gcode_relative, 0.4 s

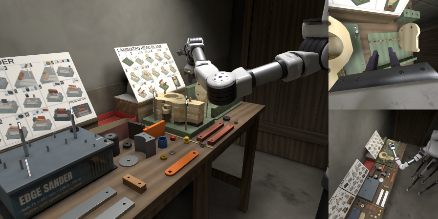R 793 -43 1008, 38 -45 -81, 13 -84 52, 29. Base. Camera 110 920 1248, 64 -69 -33, -74 -67 -2

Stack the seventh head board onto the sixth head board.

G91 G1 X11.9 Y-93.0 Z-3.3 A12.5 B-0.2 C-1.9 S26.2
